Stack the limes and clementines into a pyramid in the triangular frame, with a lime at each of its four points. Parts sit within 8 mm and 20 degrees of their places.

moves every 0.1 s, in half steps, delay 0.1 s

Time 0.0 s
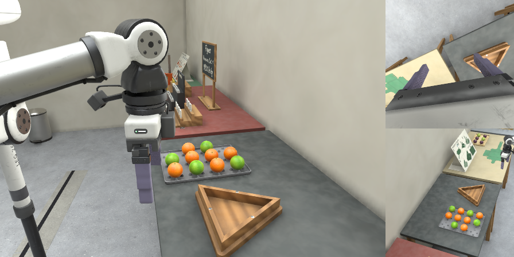C522 R482565354500600501499499600110e404528312

hold
B502502502
B505509506
B511518511
B516526516
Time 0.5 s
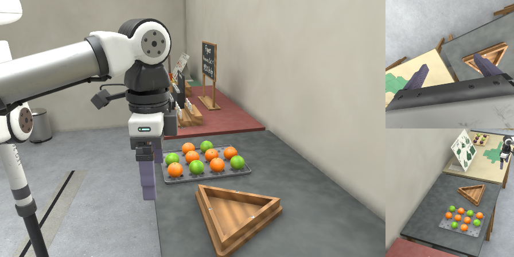C522 R484565359500600501497499600110e407528316

B520532520
B521537522
B522538523
B522537523
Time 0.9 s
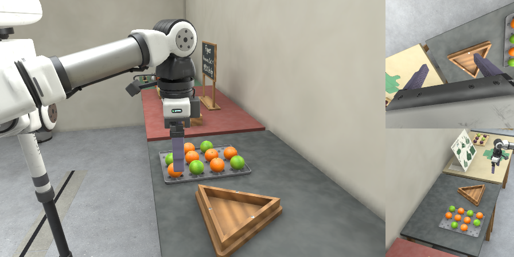C522 R494565381500600501492499600110e417528331

B521534522
B517529518
B513522514
B508513508
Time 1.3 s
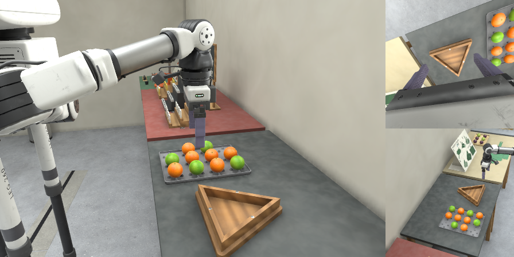C522 R502566405500600500486500599110e430528351

hold
hold
hold
hold
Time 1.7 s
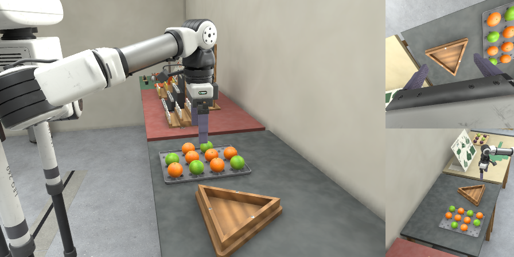C522 R503565408500600501485499599110e432528356

hold
R508510527500506500460
R517522557500510500460
R525530580500514500460
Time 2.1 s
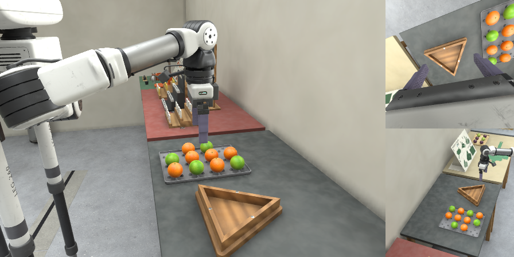C522 R504567412500600501488499599110e433528356

R527532590500518500500
R527532592500518500500
R527534592500518498471
R527536592500518498500
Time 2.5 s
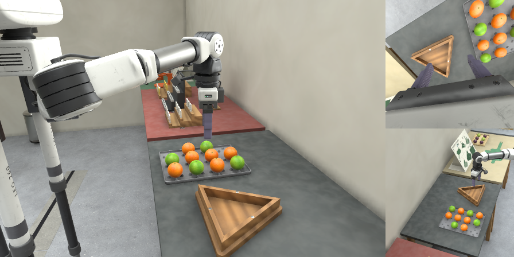C522 R510574431500600500500500600076e447526363

R527536592500518500500
R529538590502520500500
R527544588502520500500
R525552582500518498500e559508557
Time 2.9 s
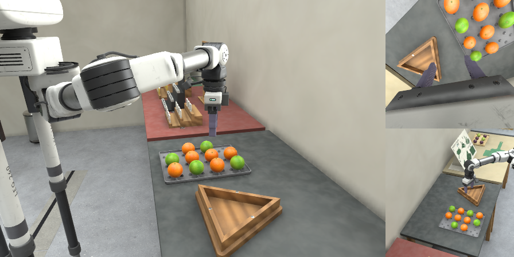C522 R516582450500600500514500599069e462527374

R522562576500518498500e553512554
R519572565500518500500
R516580551502518500500
R511580533502514498500
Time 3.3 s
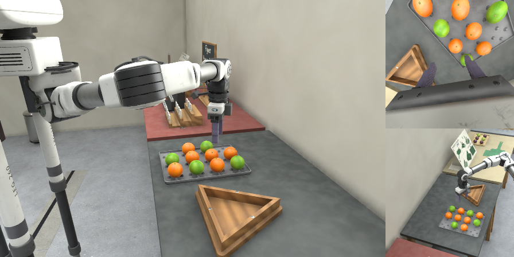C522 R520596466499600500527501596069e474530386

R505572518500510498500
R501544508
R500514502500502500500
hold
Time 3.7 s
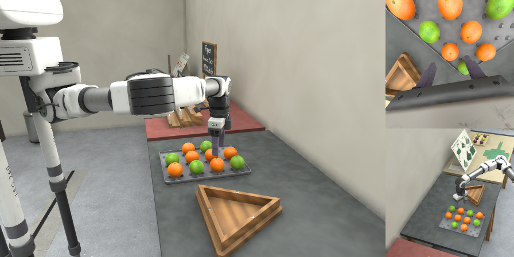C522 R521608469500600500534500594069e478536390

hold
R500500500
hold
R500512500
R498534502
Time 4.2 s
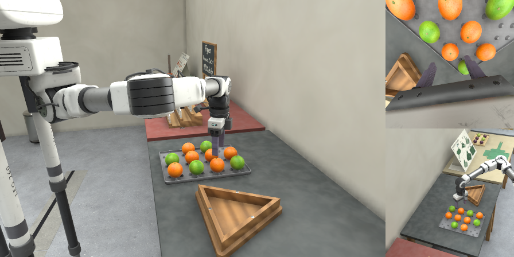C522 R521608469500600500534500594069e478537390

R496554504
R496564504
R498558504
R500546502
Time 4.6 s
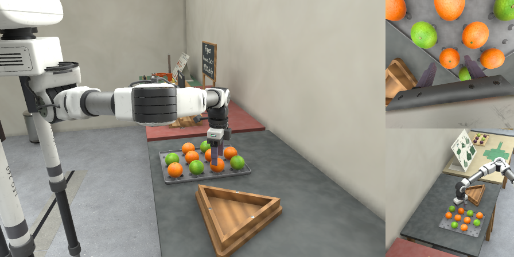C522 R520620470500600500534500594069e480543391

R500530500
hold
R500502500
hold
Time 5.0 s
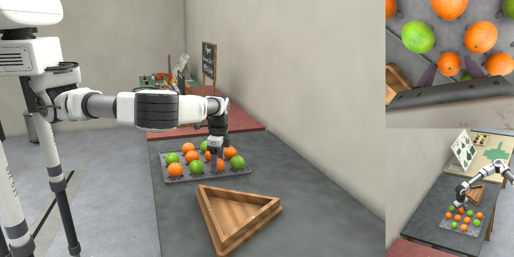C522 R520624470500600500534500594069e480545391

hold
R500500500500500500481
hold
hold
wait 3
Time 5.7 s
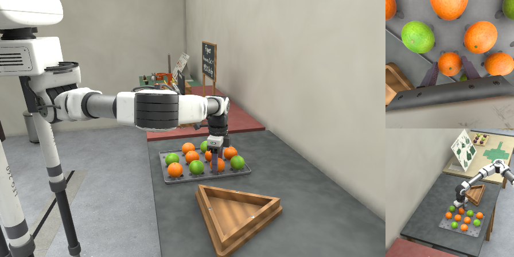C522 R520624470500600500534500594053e481545391

hold
hold
R500482500
R500450500
R501422492500504500500
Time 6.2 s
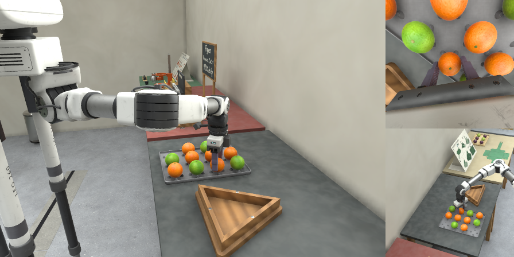C522 R520623470500600500534500594052e480544391

R504406476500512500500
R508414449500518500500
R512440419500520500500
R516470398500520500500
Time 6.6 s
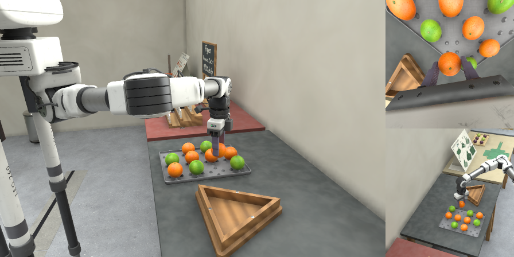C522 R521604463500600500542500591052e473534384

R517488390500520500500
R517496388500520500500
R517500386500520500500
R517500386500520500500
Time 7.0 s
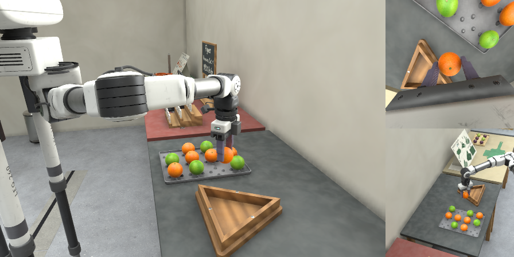C522 R525602442500600500554500584052e465533375

R517500388500522500500
R517502388500522500500
R517506388498520500500
R516518398498518500500
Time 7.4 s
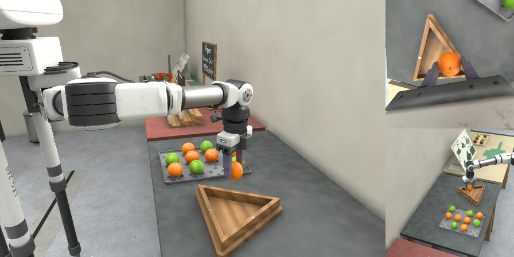C522 R529602419500600501566499575052e455534366

R514534419500514500500
R508534447500510500500
R504518478
R502504496
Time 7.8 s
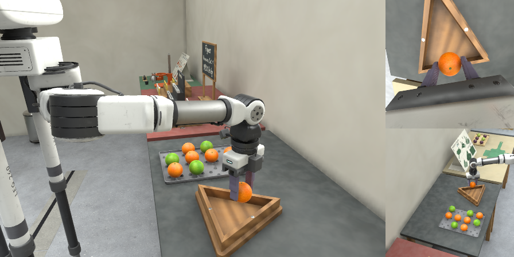C522 R532608401500600500574500567052e450538362

hold
hold
R500520500
R502542500
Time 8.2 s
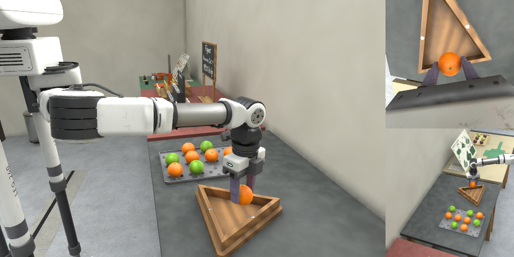C522 R532608401500600500574500567052e450538362

R502550500
R502544500
R500534500
R500524500
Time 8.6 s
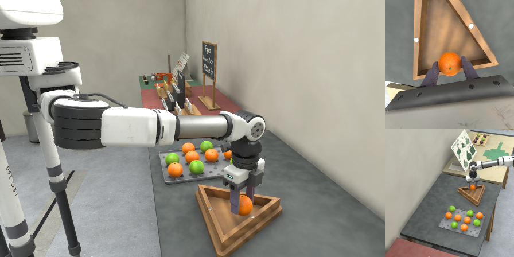C522 R532617400500600500574500567052e451542362

R500512500
R500504500
hold
hold
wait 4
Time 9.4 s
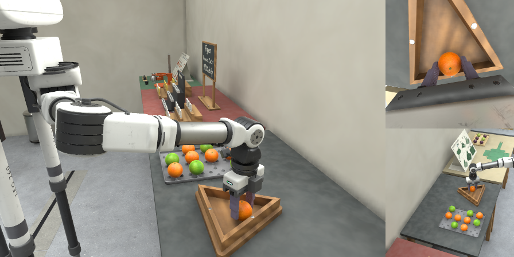C522 R532621400500600500574500567052e452544362

R500500498500502500517
hold
R500500500500500500500
hold
hold
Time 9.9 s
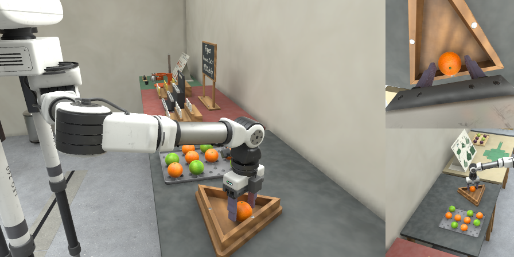C522 R532621400500600500574500567069e452544362

hold
R498482500
R498450500
R489426513
R475422534
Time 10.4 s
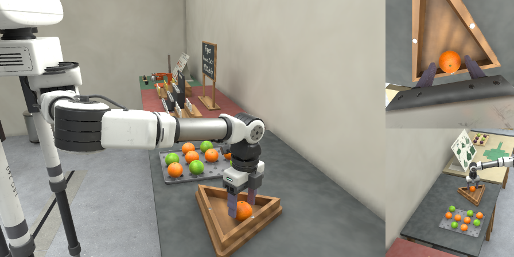C522 R532616400500600500574500567069e451542362

R458438554
R445462569
R438482579
R435494584
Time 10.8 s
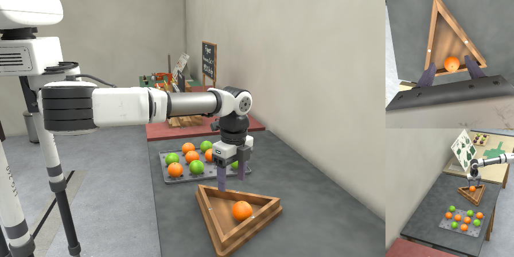C522 R524603410501600500574500567069e448533362

R435498584
R435500584
R435500584
R436500583
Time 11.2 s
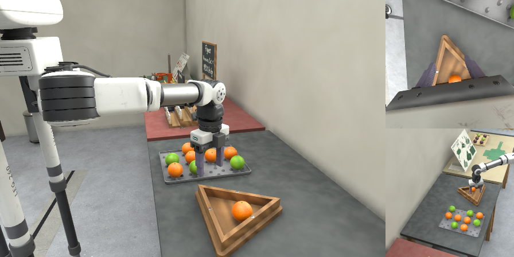C522 R510602428500600500574500567069e448530363

R436500581
R434500582
R434504582
R436510583
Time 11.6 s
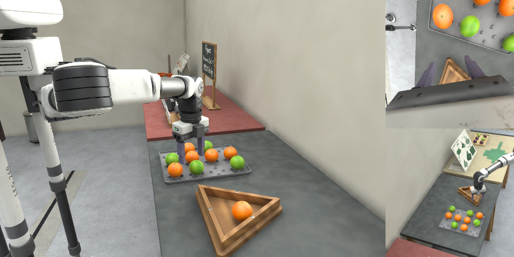C522 R496602445500600500574500567069e453527367

R444522573
R456538556
R473538534
R489520515
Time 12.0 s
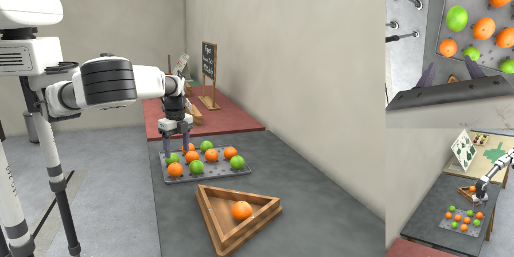C522 R483608461500600499574500567069e464528376

hold
R500500500
hold
R500520498
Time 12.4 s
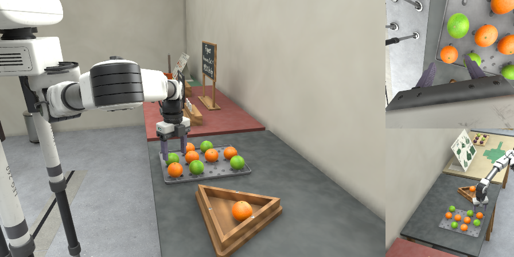C522 R482610462500600500574500567069e465528376

R500552496
R498570496
R500566498
R500546500
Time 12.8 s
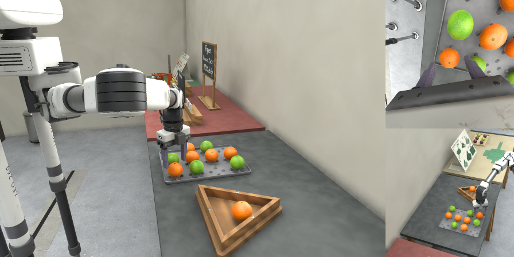C522 R482618461500600500574501567069e467532377

R500522500
hold
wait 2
R500500498500500500481
hold
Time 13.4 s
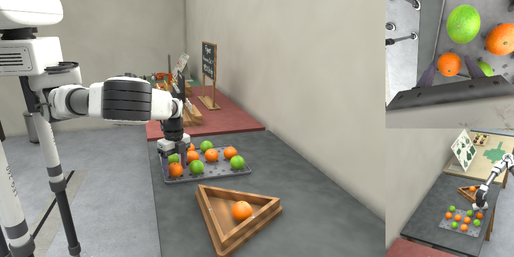C522 R482625461500600500574500567069e468536377

R500500500
hold
hold
hold
